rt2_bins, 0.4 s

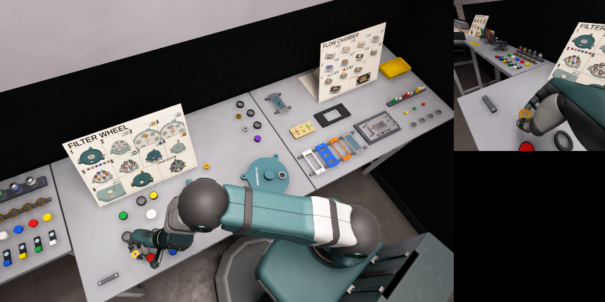R 432 417 915, -9 52 -85, 99 17 0, 10, tips 16 28 124, 16 63 126, 7 44 67. Base. Camera 178 338 1943, 31 -37 -88, -66 -75 9

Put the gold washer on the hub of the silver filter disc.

0 129 51 137 129 127 98 255 128 130 128 128 126 127 128 129 126 128 128 128
